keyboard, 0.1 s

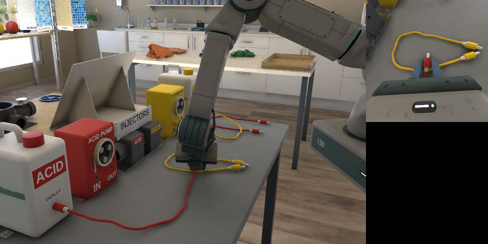R 43 453 911, 7 73 68, 99 0 -11, 23. Base. Camera 472, 0 33 94, 100 0 0

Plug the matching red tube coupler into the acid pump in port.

> x23
